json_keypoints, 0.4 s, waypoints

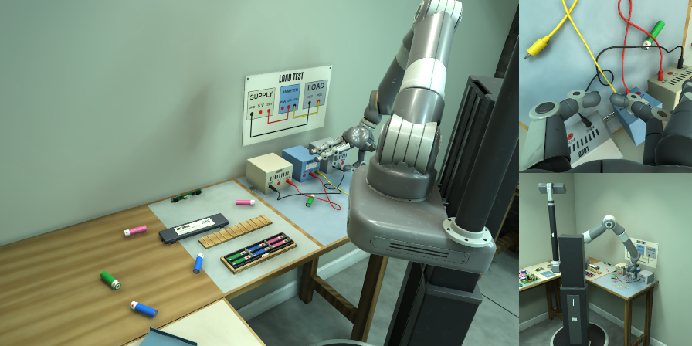R 185 -493 75, 36 17 -92, 83 39 39, 14, tips 0 -20 158, 30 124 157, 0 17 161, -30 124 157. Base. Camera 217 894 753, 17 -87 -47, -97 -23 6
{"arm": {"points": [142.5, -512.7, 185.0, 171.0, -499.4, 67.9, 199.3, -486.1, 81.3], "thumb": [0.0, -20.0, 158.3], "index": [30.3, 124.5, 156.9], "middle": [0.0, 17.3, 160.6], "ring": [-30.3, 124.5, 157.3]}, "base": [0.0, 0.0, 0.000]}

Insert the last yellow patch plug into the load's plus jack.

{"arm": {"points": [98.0, -476.1, 191.2, 110.3, -476.6, 70.6, 143.3, -477.5, 78.8], "thumb": [0.0, -20.1, 158.2], "index": [30.3, 124.3, 156.7], "middle": [0.0, 17.4, 160.5], "ring": [-30.3, 124.6, 157.2]}, "base": [0.3, 0.0, 0.000]}
